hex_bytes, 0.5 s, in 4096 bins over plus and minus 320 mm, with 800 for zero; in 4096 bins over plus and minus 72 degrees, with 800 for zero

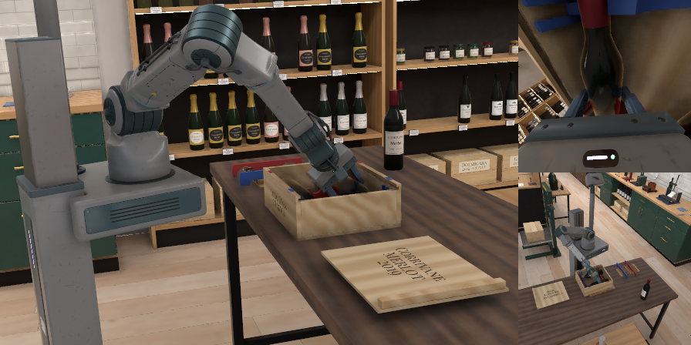R 198 435 1490, 47 73 49, -76 62 -20, 63. Base. Camera 1306, -1 25 97, 100 5 0

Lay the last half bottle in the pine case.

7A07CE7098008008006E5800800800
